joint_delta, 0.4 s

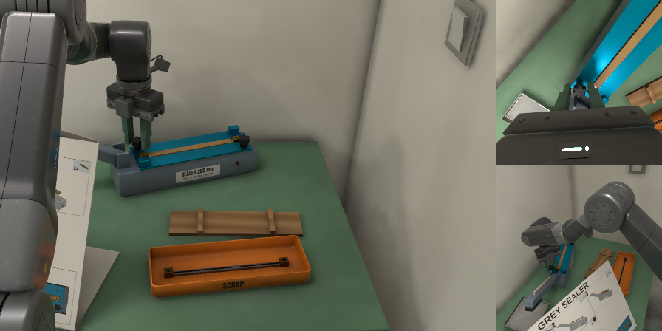R joints -24 63 49 0 68 -150, 707 216 86, 0 0 -100, -10 -100 0, 32. Torso joints 470. Base. Camera -238 -389 780, 78 29 -56, 38 -92 5

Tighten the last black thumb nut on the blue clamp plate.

R500500501500499501468 B500500500
